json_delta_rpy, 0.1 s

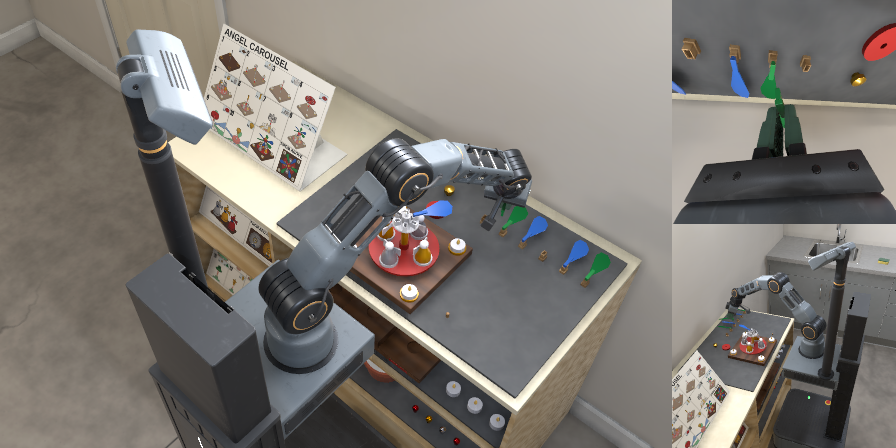R 647 -102 139, 37 16 -91, -38 93 0, 7. Base. Camera -457 -639 1421, 46 46 -76, 69 -72 -2

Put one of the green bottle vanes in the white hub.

{"arm": {"position": {"x": -18.5, "y": -11.8, "z": 14.4}, "rotation": {"roll": 0.0, "pitch": -0.1, "yaw": 9.6}, "grip": 0.06}}
